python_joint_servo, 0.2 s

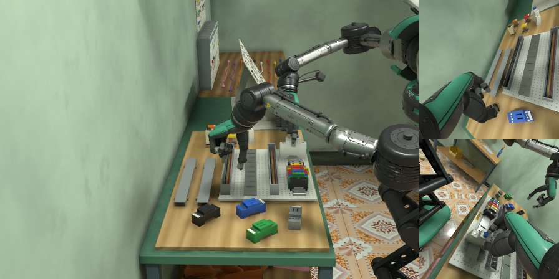R joints 89 69 -91 115 114 -56 -55, 414 -158 93, 0 4 -100, 1 100 4, 5, tips 15 34 124, 16 62 125, 7 45 63, -10 43 56, -22 41 51. L joints 77 46 -63 93 77 -65 -1, 588 139 150, 0 0 -100, -73 68 0, 24, tips 15 -19 124, 15 -74 125, 6 -44 74, -10 -40 66, -21 -39 60. Torso joints 232. Base. Camera 529 1253 664, 9 -92 -38, -100 -8 -5
right.servo_j([1.558, 1.204, -1.592, 2.000, 1.997, -0.985, -0.953])
right.gripper.move(0.005)
right.move_thumb(0.015, 0.034, 0.124)
right.move_index(0.016, 0.062, 0.125)
right.move_middle(0.007, 0.045, 0.063)
right.move_ring(-0.010, 0.043, 0.056)
right.move_little(-0.022, 0.041, 0.051)
left.servo_j([1.349, 0.804, -1.098, 1.616, 1.342, -1.137, -0.026])
left.gripper.move(0.024)
left.move_thumb(0.015, -0.019, 0.124)
left.move_index(0.015, -0.074, 0.125)
left.move_middle(0.006, -0.044, 0.074)
left.move_ring(-0.010, -0.040, 0.066)
left.move_little(-0.021, -0.039, 0.060)
torso.move(0.232)
base.move(0.000, 0.000, 0.000)

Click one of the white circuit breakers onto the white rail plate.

right.servo_j([1.563, 1.207, -1.586, 1.999, 2.003, -0.996, -0.952])
right.gripper.move(0.006)
right.move_thumb(0.015, 0.033, 0.124)
right.move_index(0.015, 0.064, 0.125)
right.move_little(-0.021, 0.041, 0.050)
left.gripper.move(0.025)
left.move_thumb(0.015, -0.020, 0.124)
left.move_index(0.015, -0.073, 0.125)
left.move_middle(0.006, -0.044, 0.075)
left.move_ring(-0.010, -0.040, 0.067)
